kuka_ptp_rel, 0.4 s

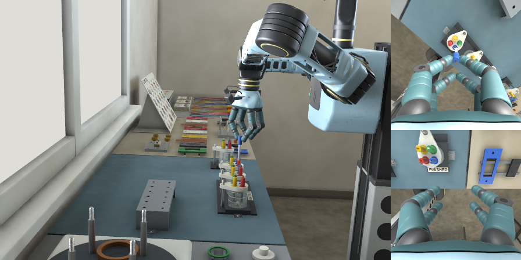R joints 110 100 -110 135 -93 91 -59, 319 -357 971, 0 0 -100, 9 -100 0, 55, tips 18 -35 131, 19 35 131, -19 36 131, -19 -35 131. L joints 125 43 -114 135 -72 74 44, 319 115 1020, 1 1 -100, 76 -65 0, 8, tips 19 12 130, 19 -12 131, -19 -7 128, -19 7 128. Torso joints 713. Base. Camera 325 1374 1313, 11 -97 -22, -99 -12 3

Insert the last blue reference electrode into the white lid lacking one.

R: PTP_REL {A1 -0.10, A2 0.34, A3 -0.09, A4 0.19, A5 -0.23, A6 -0.13, A7 -0.13}
R: GRIP(54.8)
L: PTP_REL {A1 -4.80, A2 -3.19, A3 -5.27, A4 0.84, A5 -9.10, A6 -5.79, A7 4.87}
L: GRIP(0.0)
SET_torso({t1 1.2})
